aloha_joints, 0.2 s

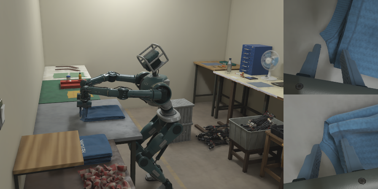R joints 100 7 -107 45 -76 81 -51, 635 -91 845, 11 0 -99, -99 5 -11, 35. L joints 96 4 -98 37 96 -85 -61, 647 93 845, 11 1 -99, -99 6 -11, 35. Torso joints 244. Base. Camera 793 2140 1639, -28 -91 -29, -96 29 2
[1.672, 0.076, -1.711, 0.640, 1.670, -1.486, -1.065, 0.32, 1.743, 0.125, -1.867, 0.780, -1.324, 1.413, -0.897, 0.32, 0.244, 0.000, 0.000, 0.000]

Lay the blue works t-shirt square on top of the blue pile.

[1.671, 0.072, -1.710, 0.629, 1.639, -1.423, -1.068, 0.32, 1.743, 0.115, -1.875, 0.762, -1.359, 1.356, -0.898, 0.32, 0.244, 0.000, 0.000, 0.000]
